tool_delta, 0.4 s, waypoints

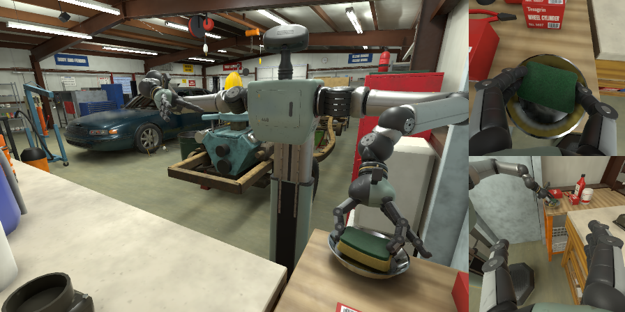R -182 83 844, 72 35 -60, -63 -4 -78, 126, tips 0 -75 145, 23 74 147, 0 74 147, -23 74 147. L 268 314 409, -34 68 -65, -86 5 51, 78, tips 0 51 145, 23 -39 146, 0 -45 147, -23 -100 131. Camera 355, -1 29 96, 100 2 0

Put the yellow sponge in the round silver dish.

R500499500500500500500 L494499505500500500485t500496500i500501500m500505500r500500499
